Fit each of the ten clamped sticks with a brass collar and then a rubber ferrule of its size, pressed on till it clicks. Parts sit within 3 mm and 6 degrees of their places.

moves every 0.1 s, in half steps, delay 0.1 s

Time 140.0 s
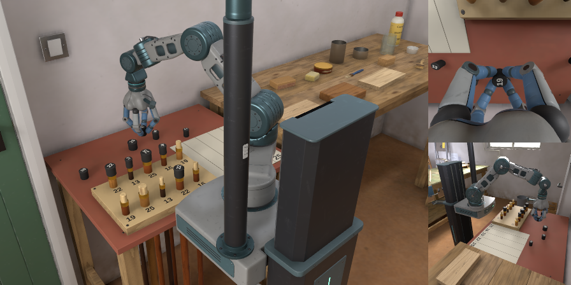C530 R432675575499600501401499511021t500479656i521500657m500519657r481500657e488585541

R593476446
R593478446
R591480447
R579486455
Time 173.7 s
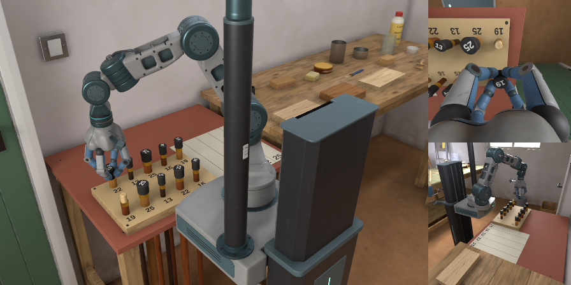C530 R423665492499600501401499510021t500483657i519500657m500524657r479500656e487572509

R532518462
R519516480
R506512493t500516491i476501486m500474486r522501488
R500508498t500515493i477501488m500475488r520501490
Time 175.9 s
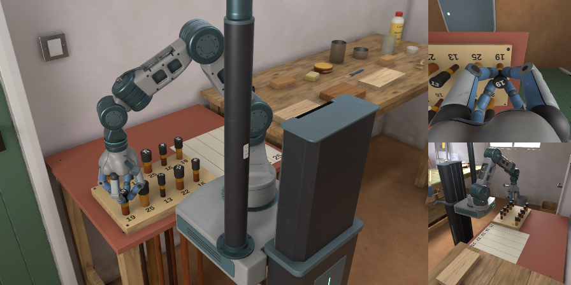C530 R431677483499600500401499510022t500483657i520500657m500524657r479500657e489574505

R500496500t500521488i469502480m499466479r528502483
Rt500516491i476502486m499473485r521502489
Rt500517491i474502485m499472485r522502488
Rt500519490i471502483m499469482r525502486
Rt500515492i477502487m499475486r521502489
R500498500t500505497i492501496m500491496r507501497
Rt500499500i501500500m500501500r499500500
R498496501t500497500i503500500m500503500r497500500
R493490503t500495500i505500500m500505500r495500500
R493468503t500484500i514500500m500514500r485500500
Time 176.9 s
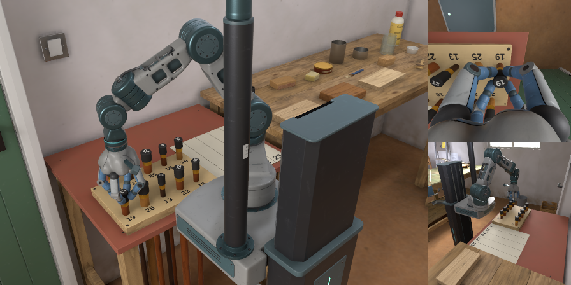C530 R431677483499600500401499510027t500479657i523500658m500526658r476500657e489574505

R498442501t500482499i516500499m500510500r485500500
R500420500t500487499i510500500m500505500r493500500
R500408500t500497500i503500500
R500412500t500502500
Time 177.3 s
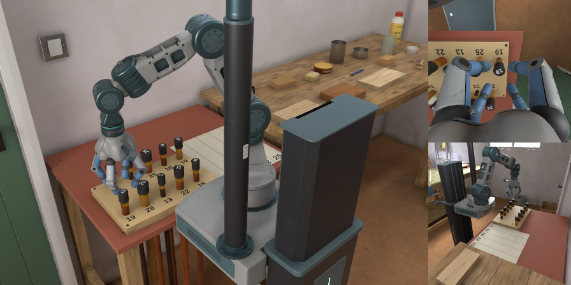C530 R430661483499600500401499510055t500462657i536500657m500536658r464500657e494570508

R502426500t500503501
R502458500i499500500
R500484500
hold
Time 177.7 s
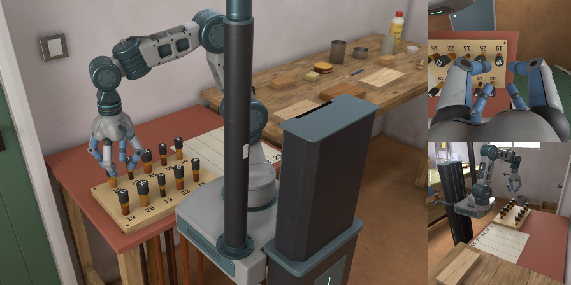C530 R430651483499600500401499510051t500465658i535500657m500535658r465500657e496569509

hold
hold
hold
hold
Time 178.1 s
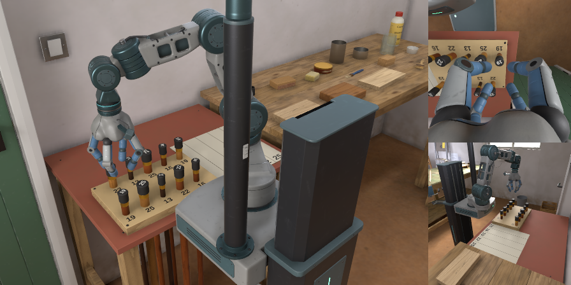C530 R430651483499600500401499510051t500465658i535500657m500535658r465500657e496569509

hold
hold
hold
hold
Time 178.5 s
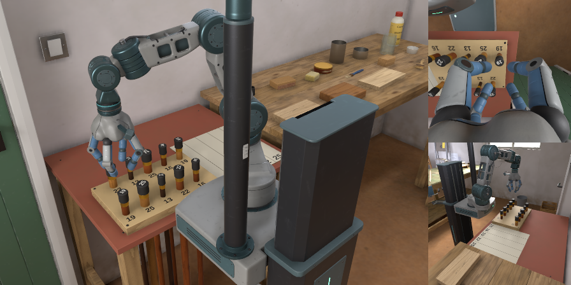C530 R430651483499600500401499510051t500465658i535500657m500535658r465500657e496569509

done
